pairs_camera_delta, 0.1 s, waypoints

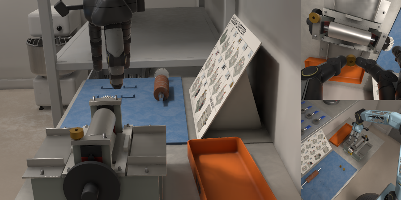R -69 -52 862, 5 93 35, -17 -34 92, 17, tips 0 -21 175, 30 95 176, 0 19 177, -30 95 176. Camera 503, -4 -94 -35

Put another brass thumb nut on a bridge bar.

position x=-14 y=+31 z=-77 rotation rx=-2.1 ry=-32.5 rz=-12.4 grip=-15 thumb thumb_x=+0 thumb_y=+17 thumb_z=-7 index index_x=+0 index_y=+0 index_z=+0 middle middle_x=+0 middle_y=-28 middle_z=-13 ring ring_x=+0 ring_y=+1 ring_z=-1
